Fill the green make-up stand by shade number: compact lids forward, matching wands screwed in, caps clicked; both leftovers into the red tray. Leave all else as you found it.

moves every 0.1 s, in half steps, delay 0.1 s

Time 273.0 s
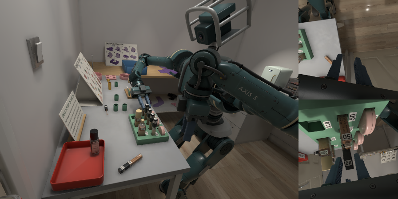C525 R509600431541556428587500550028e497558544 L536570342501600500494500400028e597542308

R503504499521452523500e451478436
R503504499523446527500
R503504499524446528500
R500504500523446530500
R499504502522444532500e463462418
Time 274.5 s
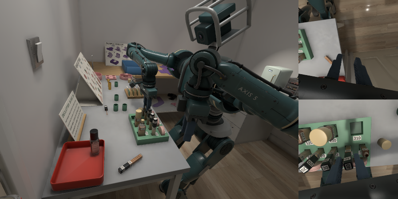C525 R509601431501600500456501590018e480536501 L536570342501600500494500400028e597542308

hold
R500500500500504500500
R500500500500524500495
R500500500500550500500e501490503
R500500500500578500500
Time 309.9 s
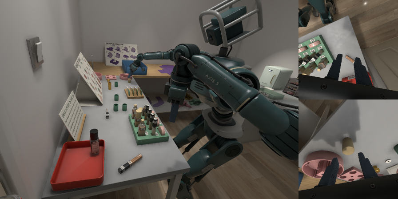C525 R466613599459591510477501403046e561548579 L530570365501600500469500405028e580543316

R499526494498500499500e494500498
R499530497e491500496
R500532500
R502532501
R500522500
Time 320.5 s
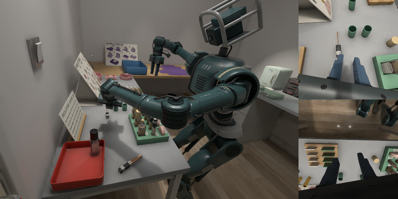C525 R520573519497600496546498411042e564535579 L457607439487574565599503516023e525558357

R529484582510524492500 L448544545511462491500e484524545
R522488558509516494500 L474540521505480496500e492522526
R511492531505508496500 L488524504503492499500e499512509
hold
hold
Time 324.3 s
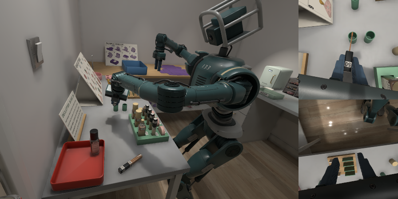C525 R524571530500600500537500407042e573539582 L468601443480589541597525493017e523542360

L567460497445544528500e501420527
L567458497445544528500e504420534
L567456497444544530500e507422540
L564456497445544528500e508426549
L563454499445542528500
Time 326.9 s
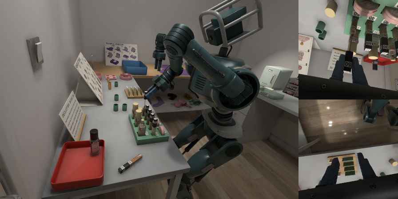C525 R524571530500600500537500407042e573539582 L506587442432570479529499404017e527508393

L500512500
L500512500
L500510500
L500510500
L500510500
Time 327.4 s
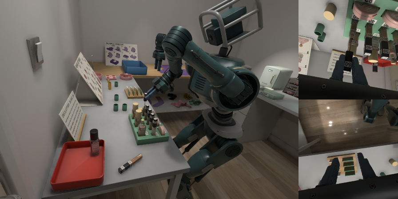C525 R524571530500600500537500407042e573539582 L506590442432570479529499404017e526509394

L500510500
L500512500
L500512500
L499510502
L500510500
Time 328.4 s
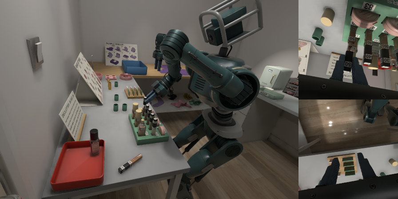C525 R524571530500600500537500407042e573539582 L506596442432570479529499404017e525512396

L500512500
L500510500
L500510500
hold
hold
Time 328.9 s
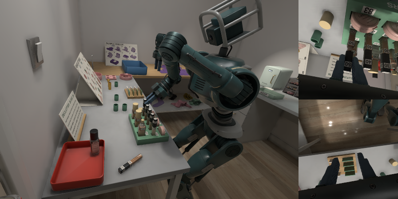C525 R524571530500600500537500407042e573539582 L506599442432570479529499404017e524514397

hold
L500504500
L500508500
L500508500
L500512500
hold
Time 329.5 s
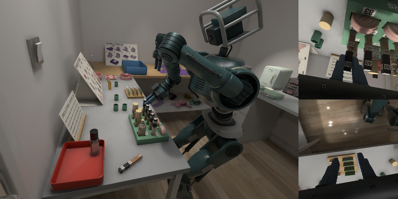C525 R524571530500600500537500407042e573539582 L506599442431569479529500404017e524515398

hold
hold
L501500498
L501494498
L500494500
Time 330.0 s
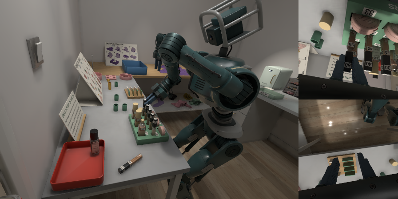C525 R524571530500600500537500407042e573539582 L506599442432570479529499404017e524515397

L502496501
L502502501
L502508501
L502510501
L500508500
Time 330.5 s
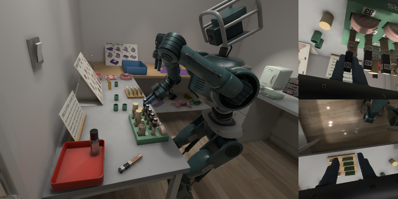C525 R524571530500600500537500407042e573539582 L506599442432570479529499404017e523515398

L500508500
hold
hold
L501498498
L501492498
hold
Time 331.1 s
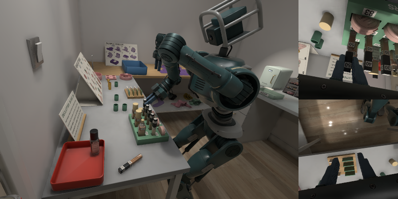C525 R524571530500600500537500407042e573539582 L506599442432570479529499404017e524515397

L500498500
hold
hold
hold
L500504500
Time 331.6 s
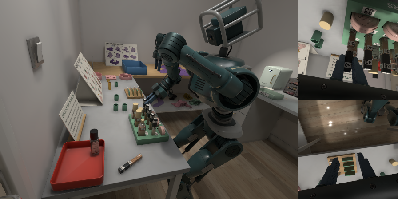C525 R524571530500600500537500407042e573539582 L506599442432570479529499404017e524515397

L500508500
L500510500
L500508500
L500508500e501498503
hold
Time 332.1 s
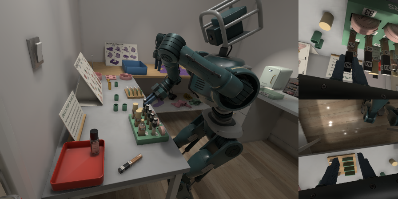C525 R524571530500600500537500407042e573539582 L506599442431569479529500404017e524515398

hold
L501498498
L501490498
L500492500
L502500501
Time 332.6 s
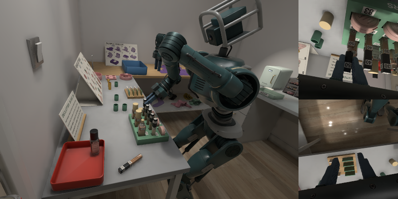C525 R524571530500600500537500407042e573539582 L506598442432570479529499404017e524514397

hold
hold
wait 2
L501502498
L501506498
L500508500
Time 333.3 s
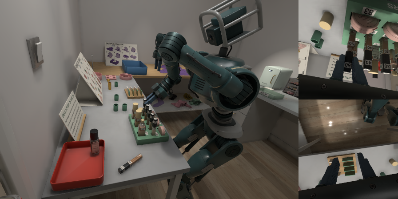C525 R524571530500600500537500407042e573539582 L506599442432570479529500404017e524515398

L502508501
L502508501
hold
L498506499
hold
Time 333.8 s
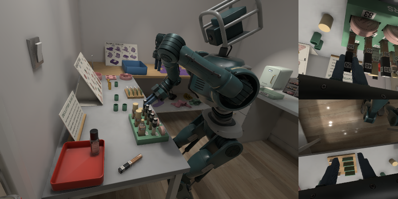C525 R524571530500600500537500407042e573539582 L506601442432570479529499404017e523516398

hold
L500502500
L500506500500500500511
hold
hold
hold
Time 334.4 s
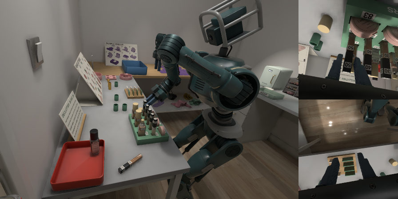C525 R524571530500600500537500407042e573539582 L506601442432570479529499404028e523516398

hold
L500500500504500491500
L500502500506500480500
L498504499509500465500
L498504499514500454500e499508425
L498502499516500448500
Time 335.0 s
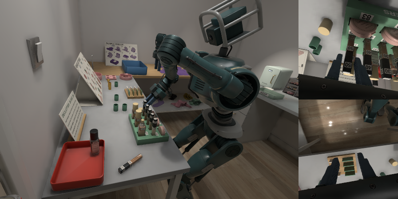C525 R524571530500600500537500407042e573539582 L506602442447583483529499404028e523517386

L500498500517500446500
L499498502518500447500
L500498500517500449500
L502498501512500460500
L502498501509502472485
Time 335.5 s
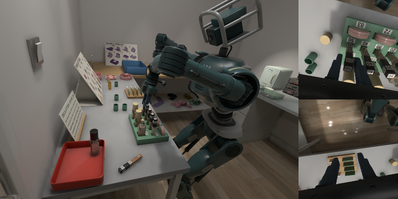C525 R524571530500600500537500407042e573539582 L506601442495600498530500404028e522526372

L500500500504502486500
L498500499501500496500
hold
L500500500500504500500
L500500500500522500495e501494503
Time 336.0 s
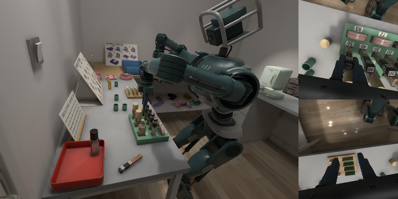C525 R524571530500600500537500407042e573539582 L506601442501600500529500404017e522528371

L500500500500546500500
L500500500499572502500
L500500500500590500500
L500500500500598500500e498512496
L501500498500602500500
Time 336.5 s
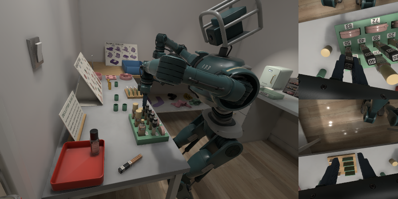C525 R524571530500600500537500407042e573539582 L506601442501600500461500408017e521530371

L501500498500602500500
L500500500500602500500e498510499
L500500500500600500500
L500500500499600502500
L500502500499602502500e498508499
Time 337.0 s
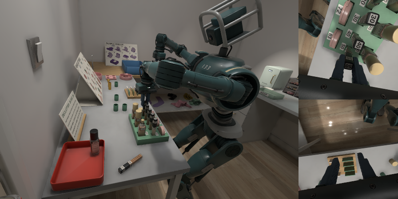C525 R524571530500600500537500407042e573539582 L506601442501600500405501469017e521534370

L498502499500602500500
L498500499500600500500
L498500499499600502500e499506497
L498500499501600503500
L498500499501602503500
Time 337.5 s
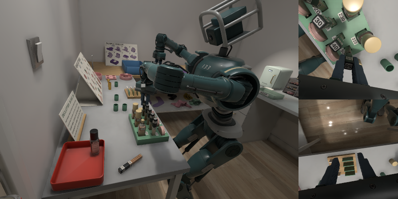C525 R524571530500600500537500407042e573539582 L506601442501600500425501566017e520536369

L498500499500602500500e500502500
L500500500499602502500
L500500500499600502500
L500500500500600500500
L500500500500600500500e499508497
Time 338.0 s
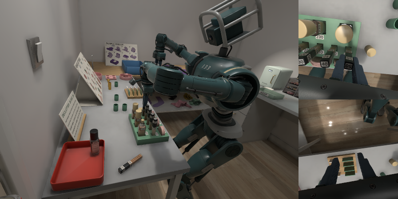C525 R524571530500600500537500407042e573539582 L506602442500600500500500600017e520538369

L500500500502600501500
L500500500502602501500e500504500
L500500500500598500500
L500500500500582500500
L500500500500562500511
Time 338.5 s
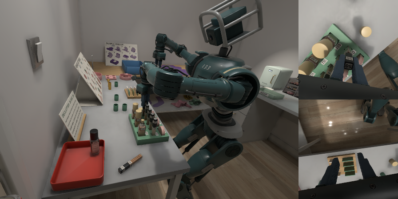C525 R524571530500600500537500407042e573539582 L506602442501600500583499556017e520540369

L500500500500534500500
L500502500500512500500
hold
L500500500500496500500
L500500500500476500500e501488503
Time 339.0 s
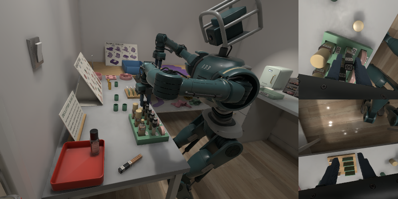C525 R524571530500600500537500407042e573539582 L506602442501600500591499542028e520541368

L500500500500450500500
L500500500500424500500
L500500500500406500500
L500500500500398500500
L500500500500396500500e501490503
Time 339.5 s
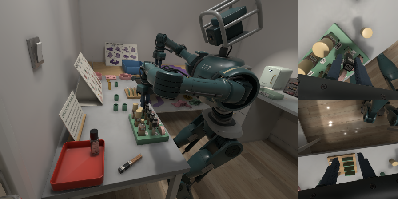C525 R524571530500600500537500407042e573539582 L506602442500600500540500592028e520539369

L500498500500396500500
L500498500498396499500
L500500500498396499500e501490503
L500500500500396500500
L500500500500396500500
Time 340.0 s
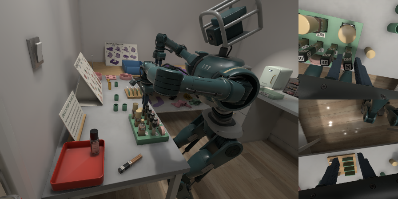C525 R524571530500600500537500407042e573539582 L506602442500600499455501590028e520537369

L500500500500396500500e501490503
L500500500500396500500
L500500500500396500500
L500500500500396500500e502488501
L500500500500396500500
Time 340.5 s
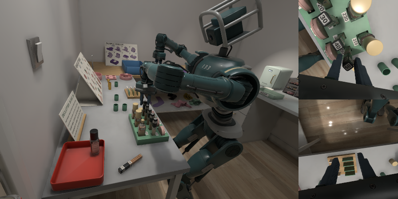C525 R524571530500600500537500407042e573539582 L506602442500600499400500503028e521534370

L500500500500396500500
L500500500501396498500e502486504
L500500500501396498500
L500500500500396500500
L500500500500396500500
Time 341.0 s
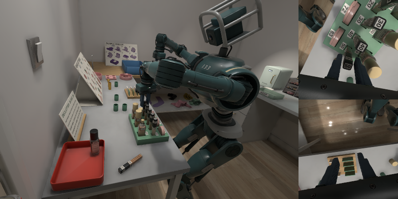C525 R524571530500600500537500407042e573539582 L506602442501600500433501425028e521531370

L500500500500396500500e502484504
L502500501500396500500
L502500501500400500500
L500500500501416498500e502490504
L498500499501436498485
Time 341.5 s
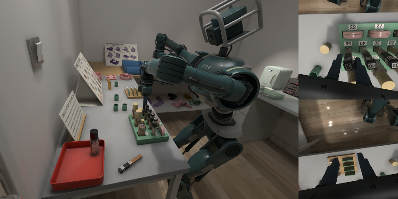C525 R524571530500600500537500407042e573539582 L506602442501600500521500402028e522528371

L500500500500464500500
hold
hold
hold
hold
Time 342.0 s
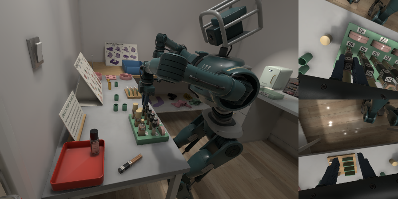C525 R524571530500600500537500407042e573539582 L506602442501600500543500410018e522527371

L500500500500542500494
L500500500500584500500e498510496
L498500499500598500500
L500500500500598500500
L500500500500600500500e498510499
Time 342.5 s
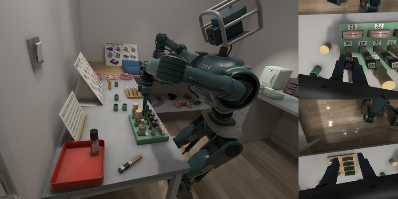C525 R524571530500600500537500407042e573539582 L506602442501600500486500401017e521530371

L500500500500600500500
L500500500500600500500
L500500500502600501500
L500500500502600501500e499508497
L500500500500600500500
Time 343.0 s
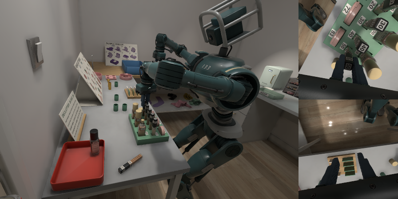C525 R524571530500600500537500407042e573539582 L506602442501600500408501461017e521533370

L499500502500600500500
L500500500500598500500e498508499
L500500500500598500500
L500500500502600501500
L498500499502600501500e501508496
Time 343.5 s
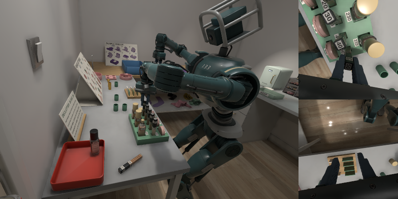C525 R524571530500600500537500407042e573539582 L506602442501600499409501542017e520536369

L498500499500596500500
L500500500500582500500
L500500500500564500500
L500500500502550501500e500500500
L500500500500542500500
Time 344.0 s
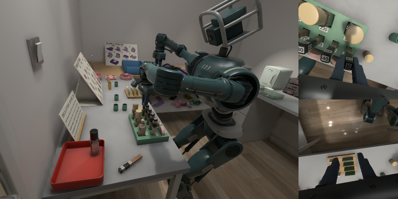C525 R524571530500600500537500407042e573539582 L506602442501600500466500594017e520538369

L500500500500538500500
L500500500500536500500
L500500500500528500500
L500500500500518500500
L500500500500498500500
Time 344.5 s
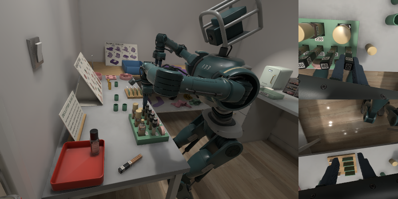C525 R524571530500600500537500407042e573539582 L506602442501600500492500600018e520538369

hold
hold
hold
hold
L500500500500500500511
hold
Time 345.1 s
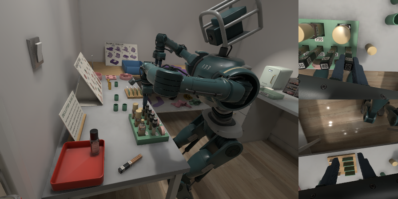C525 R524571530500600500537500407042e573539582 L506602442501600500489500599018e520538369

hold
hold
hold
L500488500
L500472500500502500500
L498448511500514500500
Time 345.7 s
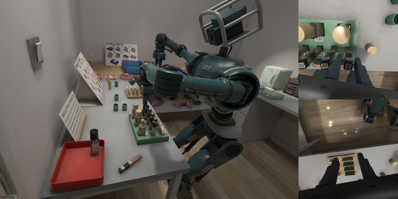C525 R524571530500600500537500407042e573539582 L506599442501600500490500600028e520537369

L493432524500532500518
L488454543500556500500
L484494557500578500500e486500560
L483538558500578500500
L487568549500566500500
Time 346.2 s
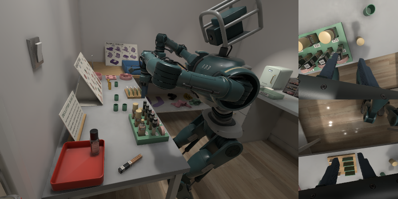C525 R524571530500600500537500407042e573539582 L503593454501600499542500591046e518536380

L492584538502552501500
L493588529502540501500
L495572518502524501500
L497550508500510500500e499522509
L499526502e500506507
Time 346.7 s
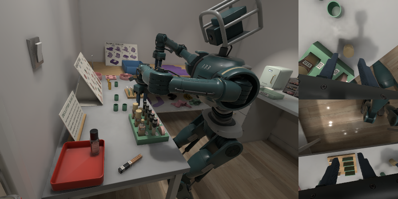C525 R524571530500600500537500407042e573539582 L501613460501600499568500573046e516547388

hold
hold
hold
L501508498502500501500
L501516498
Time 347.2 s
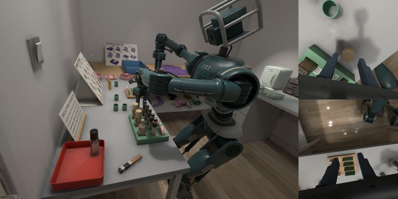C525 R524571530500600500537500407042e573539582 L501614460501600500568500573046e516547388

L501524498
L500530500
L500534500
L500532500
L500522500
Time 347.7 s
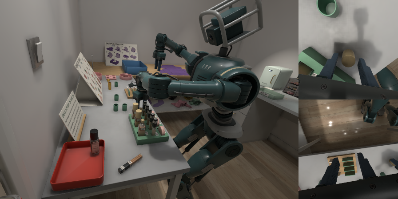C525 R524571530500600500537500407042e573539582 L501621460501600500568499573046e516552388

L500510500
L500504500
hold
hold
L500500500500500500476
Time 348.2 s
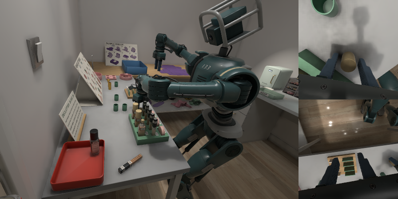C525 R524571530500600500537500407042e573539582 L501624460501600500568499573046e516553388

hold
hold
hold
hold
hold
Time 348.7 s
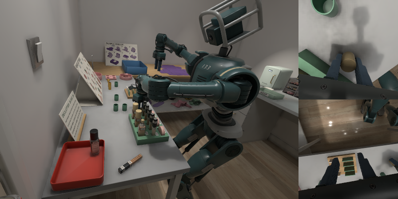C525 R524571530500600500537500407042e573539582 L501624460501600500568499573030e516553388

hold
L500500500500500500490
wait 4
L500480500
L500456500
L498428499
L499408497500498500500e501446491
L502398487500496500500
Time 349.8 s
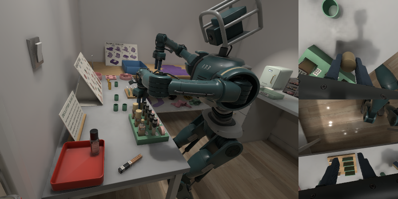C525 R524571530500600500537500407042e573539582 L501607460500600500568500574030e516545387

L503400471500492500500
L503416445498486499500
L503436423498482499500
L504462407500478500500e523476415
L506482398500474500500e530484407
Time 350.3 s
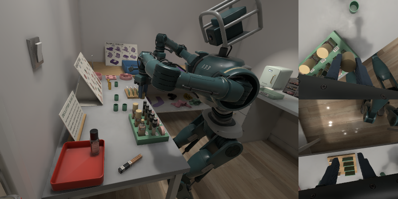C525 R524571530500600500537500407042e573539582 L502589441500600500555500583030e520535371

L506494393499474497500e536498406
L506500393499474497500e542504408
L506502393498474499500e548504414
L506502393500474500500e555504417
L505504395500474500500
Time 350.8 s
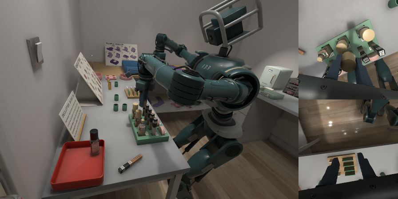C525 R524571530500600500537500407042e573539582 L504589412500600501533499594030e533535345

L505508402498474499500
L504520433498482499500
L502530468
L501522488
L499508497500498500500
